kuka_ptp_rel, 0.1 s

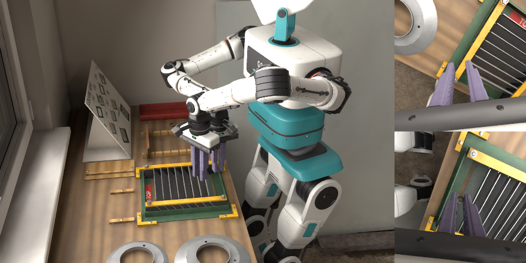R joints 70 15 -89 116 71 -95 -167, 299 -1 116, 0 0 -100, 100 -4 0, 12. L joints 118 20 -127 108 -70 59 95, 408 88 179, 0 0 -100, 37 -93 0, 22. Torso joints 376. Base. Camera 940 1281 1135, -34 -78 -52, -91 41 -1

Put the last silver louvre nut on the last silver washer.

R: PTP_REL {A1 0.01, A2 -0.16, A3 -0.01, A4 -0.20, A5 0.03, A6 -0.03, A7 -0.03}
R: GRIP(0.5)
L: PTP_REL {A1 -0.04, A2 0.15, A3 -0.05, A4 0.01, A5 -0.03, A6 -0.04, A7 -0.14}
SET_base({forward -2.1, left 0.2, turn_left -3.41})
